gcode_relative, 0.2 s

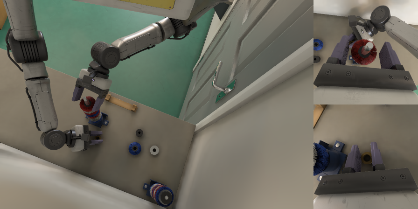R 329 -99 23, -22 81 -55, 97 26 0, 24. L 245 -123 223, 79 -29 -55, -34 -94 0, 66. Base. Camera 459 55 841, -36 9 -93, -9 99 13

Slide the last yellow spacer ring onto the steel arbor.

T1 G91 G1 X0.1 Y-0.1 Z7.0 A0.0 B0.0 C0.0 S20.8
T2 G91 G1 X-6.5 Y2.5 Z1.9
